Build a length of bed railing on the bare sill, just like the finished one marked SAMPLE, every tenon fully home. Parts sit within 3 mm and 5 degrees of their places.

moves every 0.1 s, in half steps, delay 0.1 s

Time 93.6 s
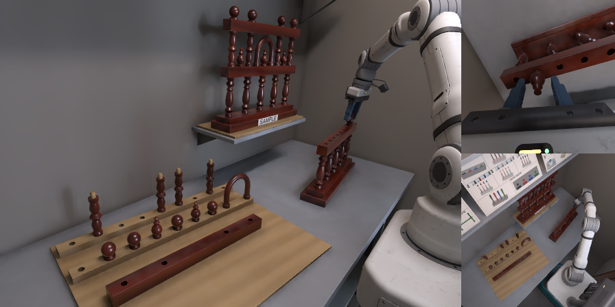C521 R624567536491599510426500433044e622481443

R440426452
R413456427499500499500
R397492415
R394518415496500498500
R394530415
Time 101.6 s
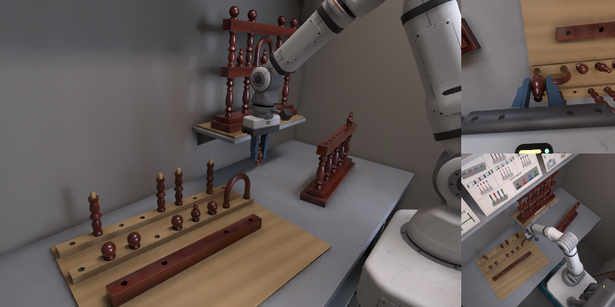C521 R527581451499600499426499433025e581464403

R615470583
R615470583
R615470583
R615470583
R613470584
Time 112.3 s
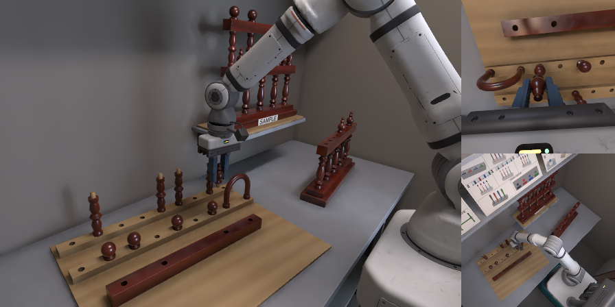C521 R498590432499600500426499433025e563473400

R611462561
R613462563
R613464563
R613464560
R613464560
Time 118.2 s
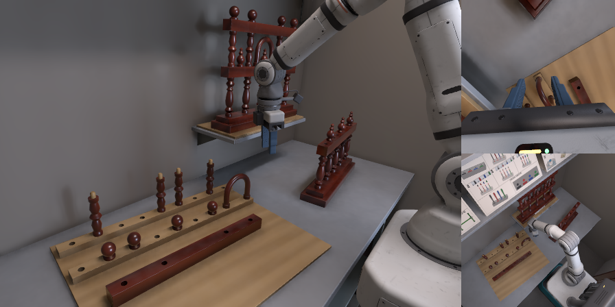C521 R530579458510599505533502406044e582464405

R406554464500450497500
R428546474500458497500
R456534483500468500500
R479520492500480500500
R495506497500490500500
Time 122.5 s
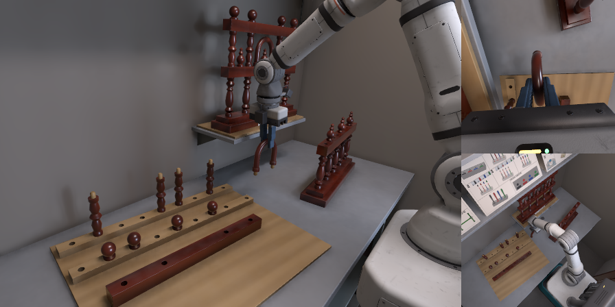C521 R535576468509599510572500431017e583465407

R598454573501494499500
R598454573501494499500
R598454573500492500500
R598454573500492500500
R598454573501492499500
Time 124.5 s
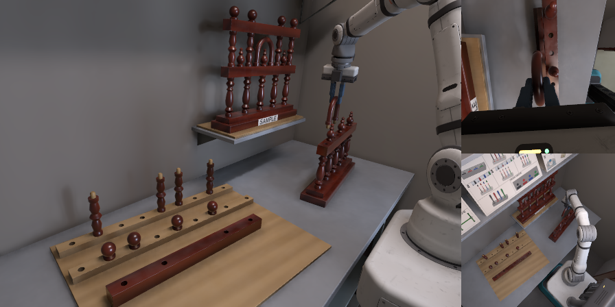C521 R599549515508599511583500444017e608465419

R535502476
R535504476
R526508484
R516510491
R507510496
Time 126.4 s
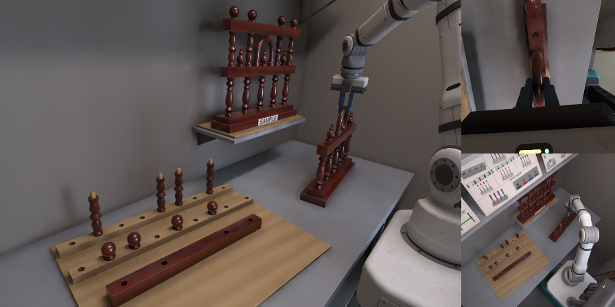C521 R607556510508599511583500444017e611463417

R500500500500500500527
hold
hold
hold
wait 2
R500494500
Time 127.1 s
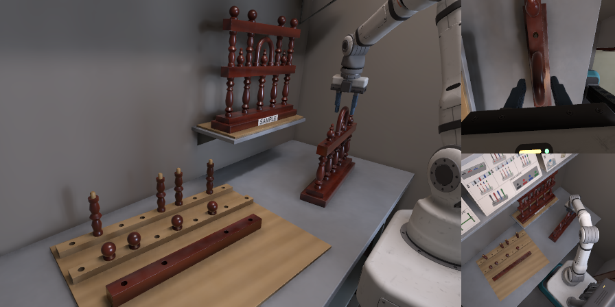C521 R606556510508599511583500444044e611463417

R500478500
R493462495501504501500
R470452481500510503500
R441458464498518504500
R409482447498524507500
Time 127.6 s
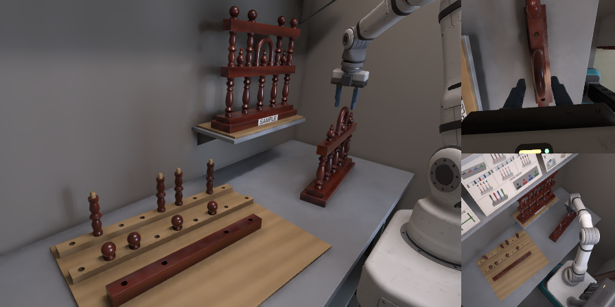C521 R604550508507599512581501441044e611462414

R391504436498528507500
R383518433500530508500
R383522433500532508500
R385526432500532508500
R385526432500532508500
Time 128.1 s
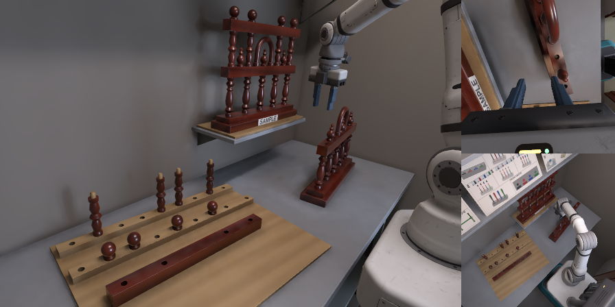C521 R578550493504599510564505423044e604459405

R382526431498532510500
R383526433498532510500
R383526433498532510500
R383526433498532510500
R383526433498532510500
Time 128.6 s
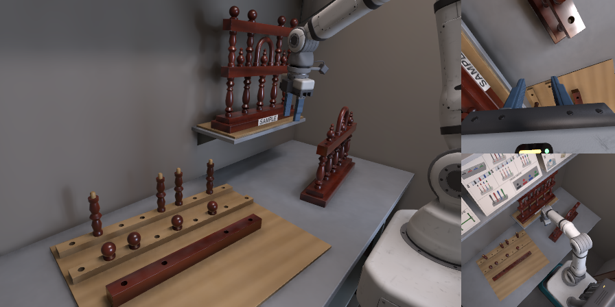C521 R548557475500600509539508408044e596459401

R382526434498532510500
R382526434498532510500
R382524434500532508500
R383524433500532508500
R383526433498532510500
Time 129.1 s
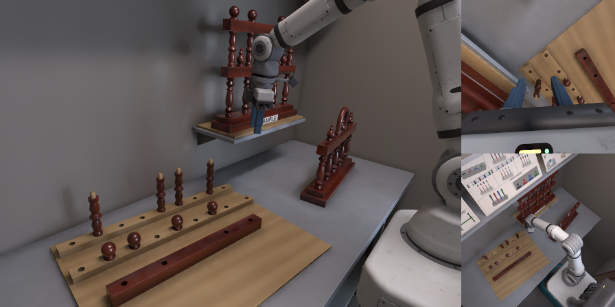C521 R518563458495599509511510401044e584462399

R382526434498532510500
R380526436498532510500
R382526434500530508500
R383526433500532508500
R383524433498532510500
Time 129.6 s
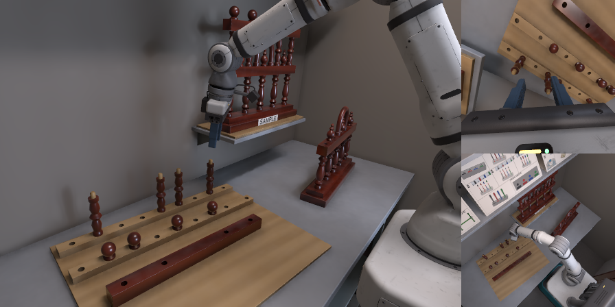C521 R488570441491599511482509402044e567469397

R382524434498532510500
R383526436498532510500
R382526434500532508500
R382526434500532508500
R382526434501530510500
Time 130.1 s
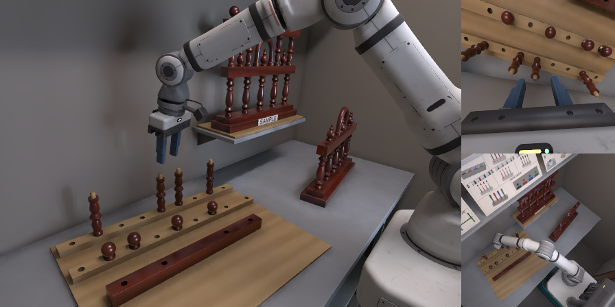C521 R458576424488598513454506411044e548482392

R383526436499530511500
R389524439500528508500
R398526444498524507500
R416526454500520506500
R442522469500516506500
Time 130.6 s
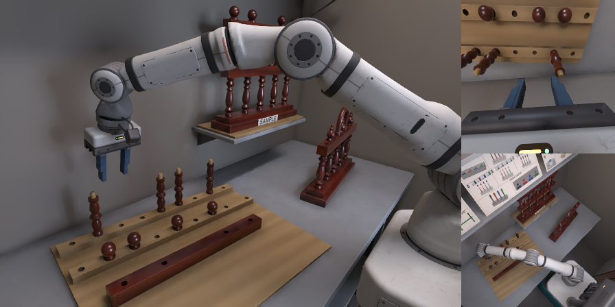C521 R429582408485598516433502426044e528506385

R468516483500512506500
R486508494
hold
hold
hold
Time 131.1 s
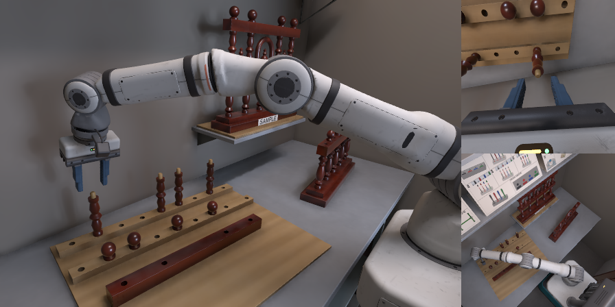C521 R421586403484597518426500432044e522518383

R499518501
R497540503
R497562503500502500500
R499568501
R501560501
R501544501
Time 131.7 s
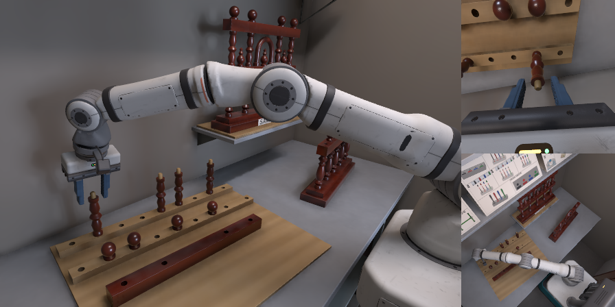C521 R420597404484597518426500433044e521522383

R500520500
R500508500
hold
hold
R500498500500500500460
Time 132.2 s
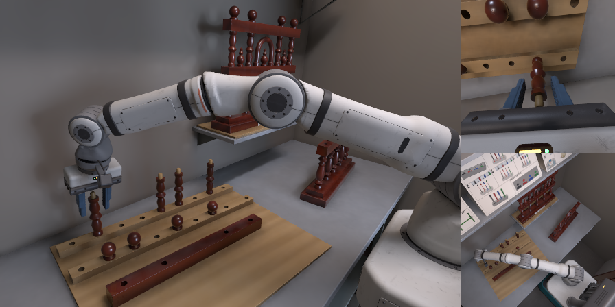C521 R420603404484597518426500433044e520524383

R501498499500500500460
R501498499500500500460
hold
R500500500
hold
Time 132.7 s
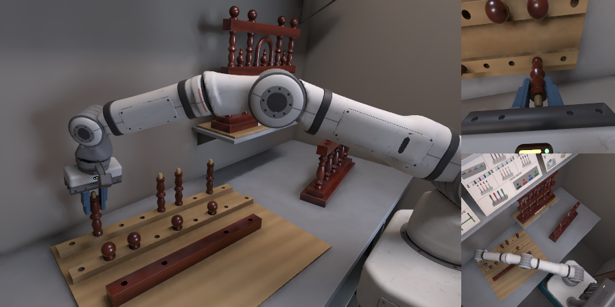C521 R420603404484597518426500433024e520524383

R500496500
R500480500
R500466500
R500472500
R500488500
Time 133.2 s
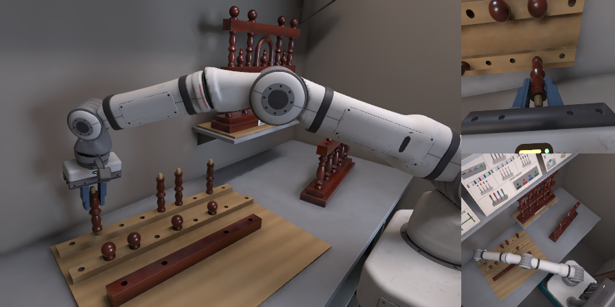C521 R420599404484597518426500433024e521523383

hold
hold
R514486506
R532476514
R562464530
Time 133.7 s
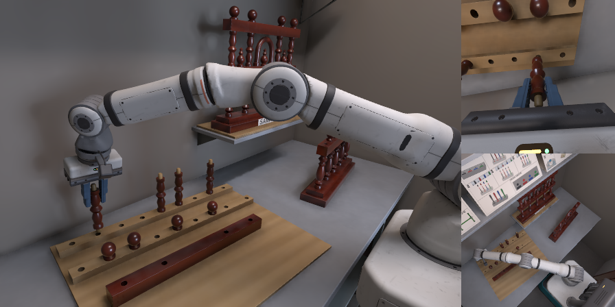C521 R422597405484597518426500433024e521521383

R588464544
R609462555
R620460559
R624460560
R624460560
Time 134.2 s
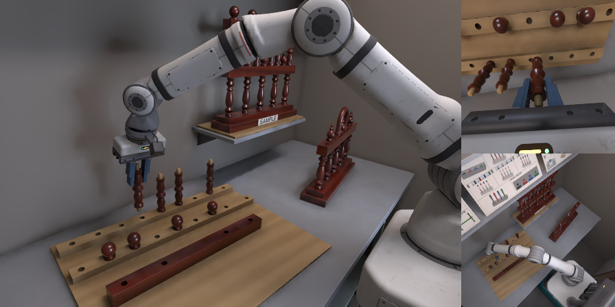C521 R447587417483597518426499433024e537493388

R624462563
R623460565
R621460566
R620460567
R618462569
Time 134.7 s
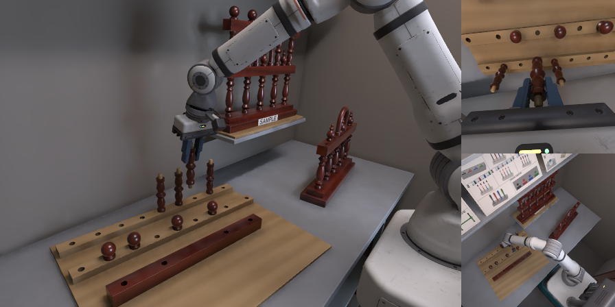C521 R478577433483597518426499433024e560473394

R618460569
R618460571
R618460571
R615460574
R615460574
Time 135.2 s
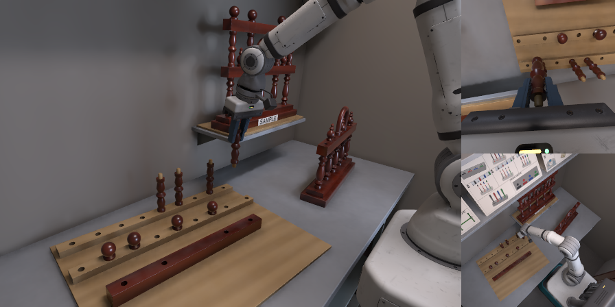C521 R509567451483597517426499433024e582462395

R615460577
R613460578
R612460580
R612460580
R612460582501500499500
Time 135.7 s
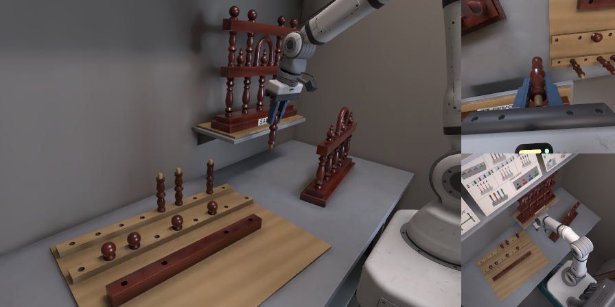C521 R538557470483597517426499433024e598457395

R610458584
R609460585
R609458588
R609460588
R609460588
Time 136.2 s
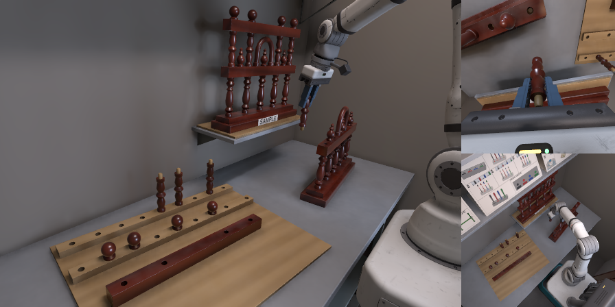C521 R566547491483597518426499433024e606457398

R607460589
R606460591
R604460592
R604460592
R604460592
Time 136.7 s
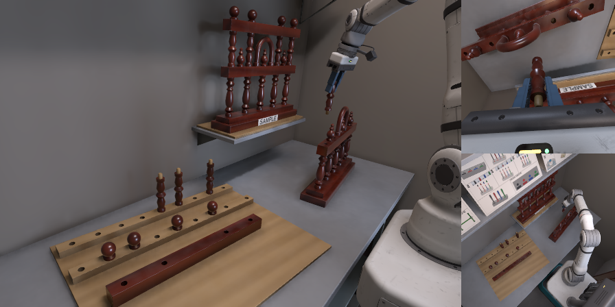C521 R594537514483597517426499433024e611461411

R603462593
R601462592
R601468592
R599494589
R588528583
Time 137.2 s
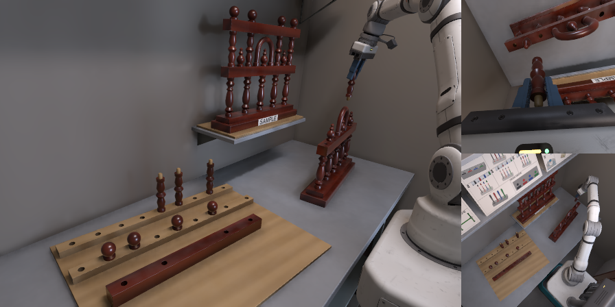C521 R620528537484597517426499433024e620472432

R559568557
R530590530
R508580509
R501558501
R499530499
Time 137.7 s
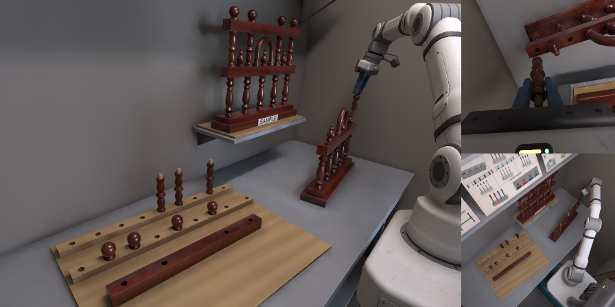C521 R631545548484597518426500433024e626484445

hold
hold
hold
R501508499
R500514497
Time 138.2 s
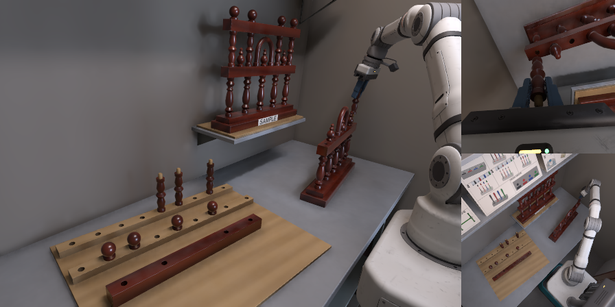C521 R631547547484597518426500433024e626484445

R502520496
R500520497
R501522499
R501524499
R501524499
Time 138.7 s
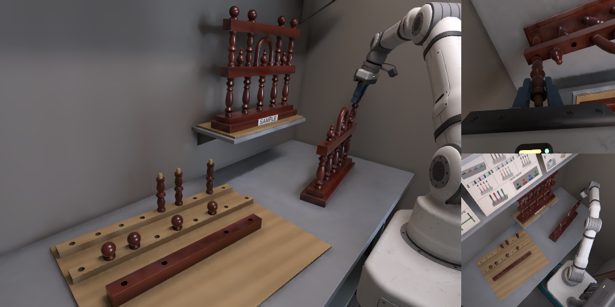C521 R631553547484597518426500433024e626484445

R500522500
R500520500
R500518500
R500510500
hold
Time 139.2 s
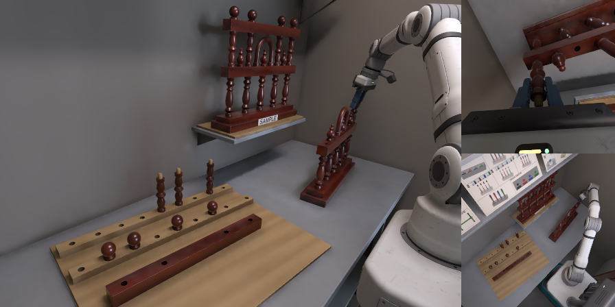C521 R631558547484597518426500433024e627485445

hold
R500500500
hold
hold
hold
R500500500500500500520
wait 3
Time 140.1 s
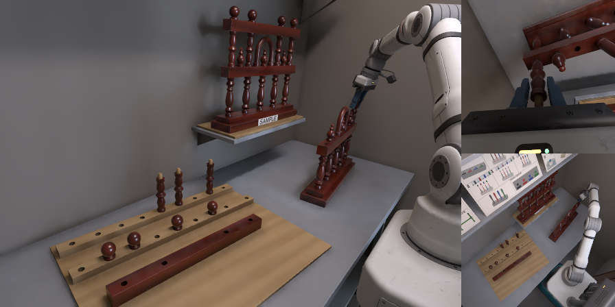C521 R631558547484597518426500433034e627485445

hold
hold
R500494500
R500478500
R500456500
R499430499
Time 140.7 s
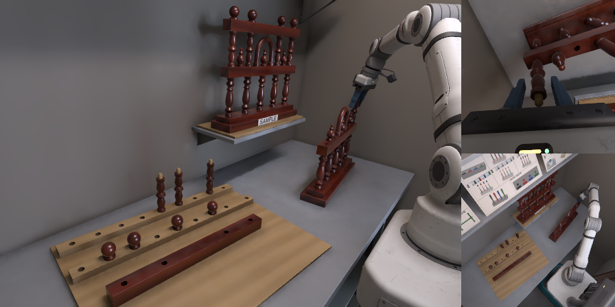C521 R631556547484597518426500433044e626484445

R489414488499500499500
R465406467497500497500
R439422444496500496500
R416462425
R407502414495498497500
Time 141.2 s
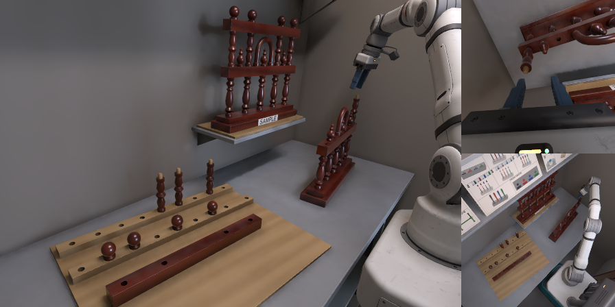C521 R625536541485598517426500433044e623477438

R401524411
R400530413496500498500
R398530414496500498500
R398530417497500497500
R397532418497500497500
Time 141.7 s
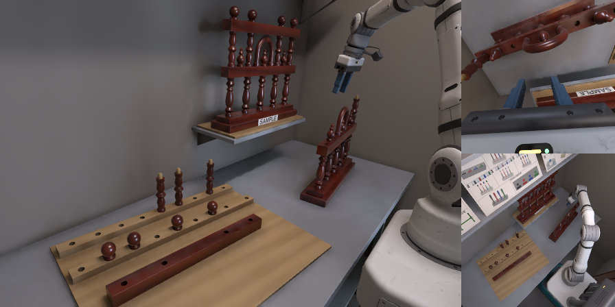C521 R599540519488598514426500432044e612464419

R397530418496500498500
R395530419495500497500
R392530422
R391532423496500498500
R392530425496500498500
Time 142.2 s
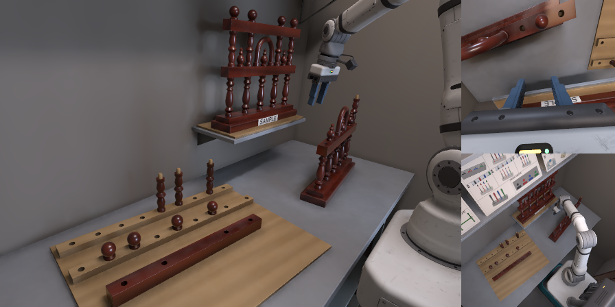C521 R572549498491599511426501433044e605460407

R392530428496500498500
R389530428496500498500
R389532428496500498500
R387532432496500498500
R386532433496500498500
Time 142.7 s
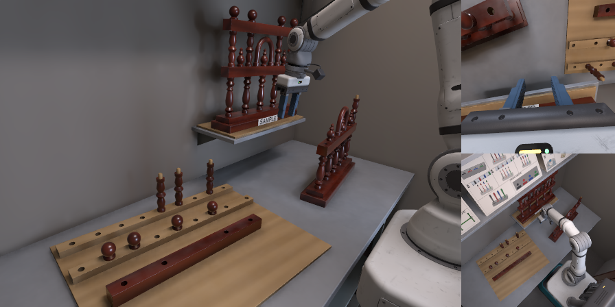C521 R544557479493599508426501433044e595460403

R385530434496498498500
R385530434496498498500
R386530436496500498500
R383530439
R381530440497500500500
